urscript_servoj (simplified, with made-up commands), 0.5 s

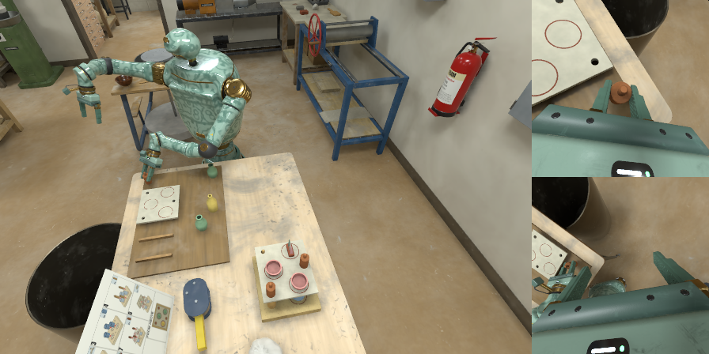R joints 117 76 -87 116 125 -111 81, 476 -377 1077, 34 -2 -94, -7 -100 -1, 110. L joints 62 -3 -86 85 42 -103 116, 511 -103 809, 67 -6 -74, -6 -100 2, 31. Torso joints 280. Base. Camera 1107 935 1828, -61 -34 -72, -46 89 -3
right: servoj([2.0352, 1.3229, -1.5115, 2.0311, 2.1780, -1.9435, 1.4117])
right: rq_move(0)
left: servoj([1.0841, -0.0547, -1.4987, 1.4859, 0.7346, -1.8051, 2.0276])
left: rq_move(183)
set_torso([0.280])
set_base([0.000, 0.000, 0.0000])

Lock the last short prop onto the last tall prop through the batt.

left: servoj([1.1122, 0.2137, -1.3837, 1.7832, 0.8777, -1.9557, 2.0477])
left: rq_move(207)
set_base([0.000, 0.000, -0.0001])
